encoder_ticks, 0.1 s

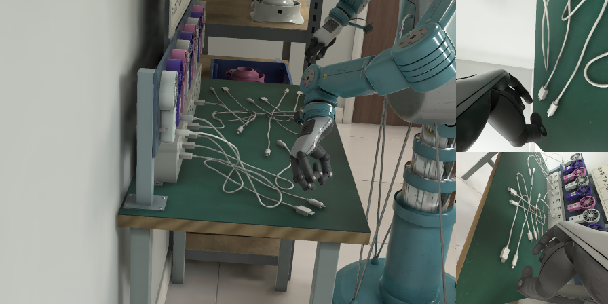R joints 87 100 -122 139 28 -23 2, 328 -325 100, 34 -20 -92, 51 86 0, 15, tips 18 26 106, 17 68 108, 7 43 74. L joints 56 64 -87 115 32 -108 103, 333 435 41, -42 30 -86, -58 -81 0, 11, tips 17 -28 106, 18 -65 108, 6 -43 74. Torso joints 292. Base. Camera 453 1626 605, 5 -92 -39, -99 -8 6
3043,3180,654,3626,2362,1791,2076,15,18,26,106,17,68,108,7,43,74,2686,2774,1059,3360,2411,824,3216,11,17,-28,106,18,-65,108,6,-43,74,292,0,0,2048

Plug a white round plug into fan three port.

3043,3180,655,3626,2362,1791,2076,15,18,25,106,17,68,108,7,43,74,2682,2760,1054,3346,2408,816,3215,11,17,-28,106,17,-65,108,6,-43,74,292,0,0,2048
